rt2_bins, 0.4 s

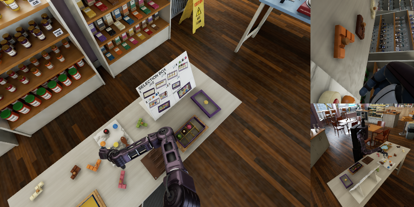R 531 -161 73, 45 -41 -79, 70 71 3, 23, tips 12 15 104, 13 64 105, 6 36 62, -8 34 55, -18 33 50. Base. Camera 152 -210 1008, 26 -35 -90, -88 -48 -6

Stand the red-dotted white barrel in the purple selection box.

0 131 127 116 128 128 128 164 128 125 128 129 131 128 128 128 128 128 128 128 128 128 128 128 128 128
